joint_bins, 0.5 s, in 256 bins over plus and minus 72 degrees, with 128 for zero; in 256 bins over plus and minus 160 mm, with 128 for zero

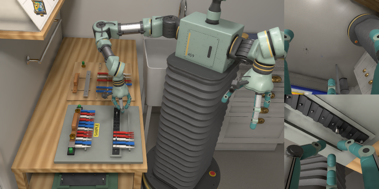R joints 80 56 -103 117 -121 81 -2, 394 -247 883, -7 14 -99, -77 -63 -4, 25, tips 0 -21 147, 17 11 147, -17 10 147. L joints 131 46 -114 75 -112 131 -111, 511 367 1260, 0 0 -100, 0 -100 0, 142, tips 0 82 147, 71 -41 147, -71 -41 147. Torso joints 423. Base. Camera 1352 494 1818, -69 -45 -57, -59 81 7

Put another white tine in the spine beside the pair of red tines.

124 158 121 151 114 127 124 44 128 128 128 129 127 128 128 128 128 128 128 128 128 128 128 128 255 128 128 128 128 128 128 128 128 128 128 128 128 128
